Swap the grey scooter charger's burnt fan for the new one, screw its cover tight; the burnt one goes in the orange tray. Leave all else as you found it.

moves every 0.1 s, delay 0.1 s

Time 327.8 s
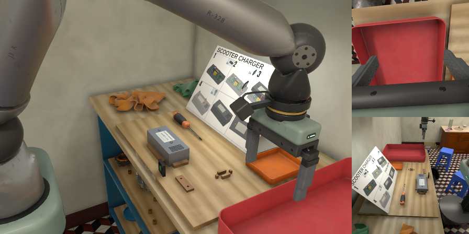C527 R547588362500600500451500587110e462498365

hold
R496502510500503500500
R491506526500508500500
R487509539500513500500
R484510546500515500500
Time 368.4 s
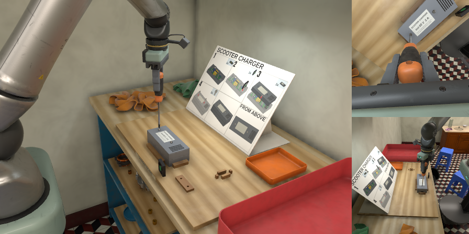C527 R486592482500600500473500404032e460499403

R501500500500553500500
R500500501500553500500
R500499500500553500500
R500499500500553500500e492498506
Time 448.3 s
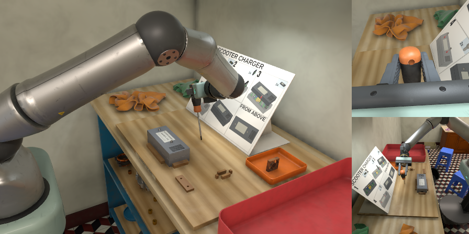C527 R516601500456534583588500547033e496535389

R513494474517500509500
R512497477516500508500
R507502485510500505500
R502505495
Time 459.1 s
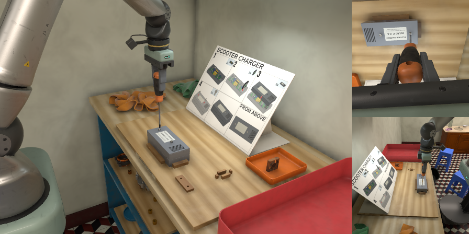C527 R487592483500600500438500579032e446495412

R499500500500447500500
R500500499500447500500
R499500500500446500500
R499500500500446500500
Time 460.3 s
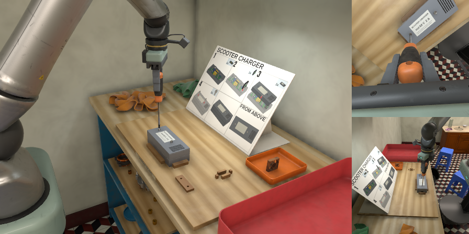C527 R486593482500600500499500400032e461500402

R500500499500446500500
R501500499500447500500
R501501500500451500500
R500500500500470500500
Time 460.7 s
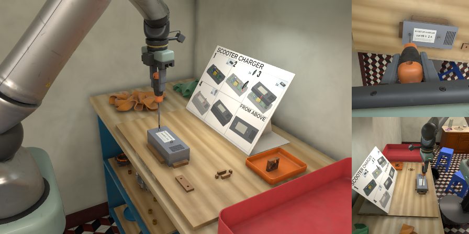C527 R486593482500600500578500438032e470505398

R500500500500490500500
hold
R500500500
R500500500
R500503500
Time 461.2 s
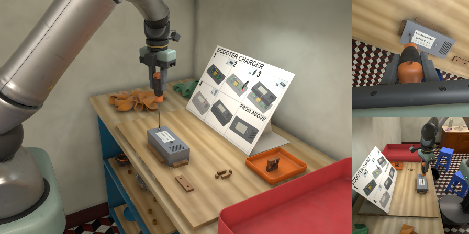C527 R486593482500600500583500445032e471505397

R500507500500503500500
R499505499500523500500
R499504500500544500500
R499504501499553500500
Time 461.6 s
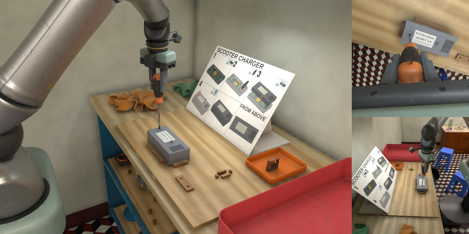C527 R486594482500600501574500433032e470505398

R499504501499555501500
R499504500500555501500
R499504500500555500500
R499504501500555500500
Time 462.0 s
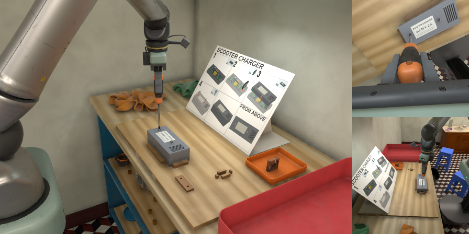C527 R486594482500600500502500400032e462500402

R500504501500555501500
R500504501500555501500e491497508
R500504501500555500500e491498508
R500504501500555500500
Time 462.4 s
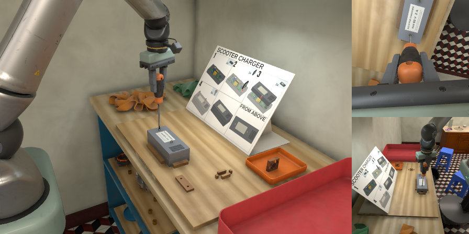C527 R486594482500600500427500431032e456498406

R501503501501555500500
R501503501501555500500
R501503501501555500500
R501503501500555500500
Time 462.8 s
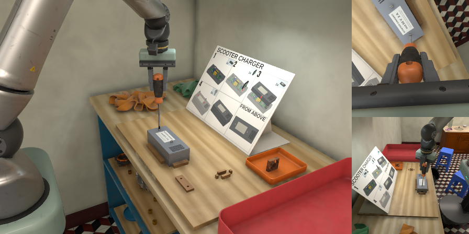C527 R486594483500600500400500508032e451496409

R501503501501556500500
R501503500501556500500
R501503500501555500500
R501503500500555500500
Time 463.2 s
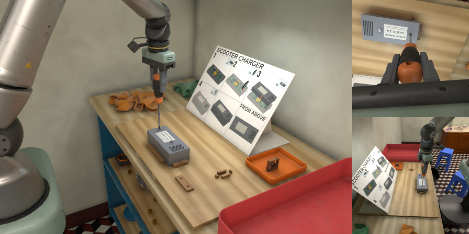C527 R486594482500600500440500580032e447495412

R501503500500555500500
R501503500500555499500
R500503499500555499500
R500503499501556499500
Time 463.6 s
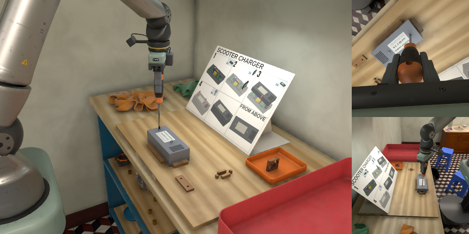C527 R486594482499600499529501596032e441495416

R500503499500555499500
R500503500500555500500
R500503500500555500500
R500503500500555499500
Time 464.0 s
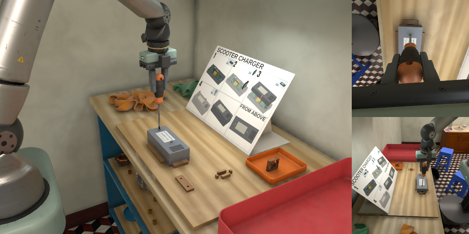C527 R486594482499600500590501543032e437494418

R499503500500555499500e494500505
R500503500500556500500
R500503500500552500500
R499503500500532499500
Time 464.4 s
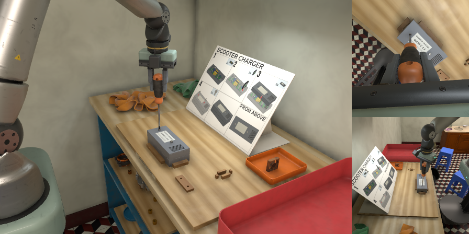C527 R486594482499600500596501471032e435494420

hold
hold
hold
R501499500500495500500
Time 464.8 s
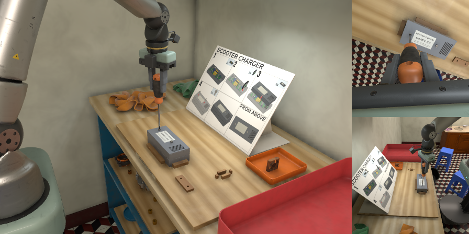C527 R486594482500600500584500446032e433494421

R501495500500487500500
R501494500500470500500
R500497500500454500500
R501500500500448500500
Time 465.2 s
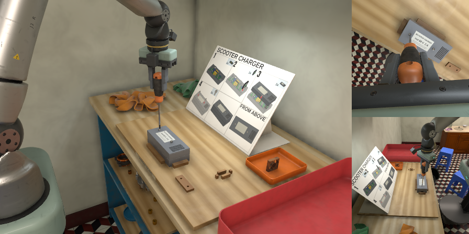C527 R486593482500600500595500468032e434494419

R501500500500447500500
R501499501500447500500
R501499501500447500500
R501500501500447500500
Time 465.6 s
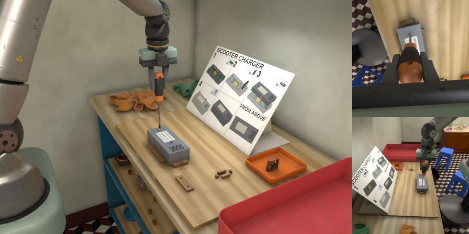C527 R486592482500600500583500555032e439494416

R500500501500447501500
R500500501500446501500
R500500501500446500500
R500500501500447500500
